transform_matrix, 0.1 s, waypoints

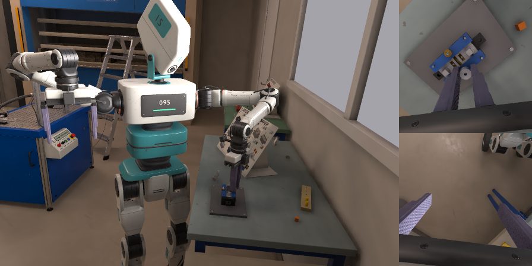R 283 -370 325, 0 0 -100, 0 100 0, 128. L 395 233 73, 0 0 -100, -46 89 0, 20. Base. Camera 1260 -378 678, -84 42 -33, 43 90 6
right matrix: -1.000 -0.001 0.001 0.283 -0.001 1.000 0.000 -0.370 -0.001 0.000 -1.000 0.325; gripper: 0.128
left matrix: -0.885 -0.465 0.004 0.395 -0.465 0.885 0.003 0.233 -0.005 0.001 -1.000 0.073; gripper: 0.020
base: 0.000 0.000 0.000

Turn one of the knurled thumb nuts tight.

left matrix: -0.920 -0.391 0.005 0.396 -0.391 0.920 0.003 0.232 -0.005 0.001 -1.000 0.069; gripper: 0.000
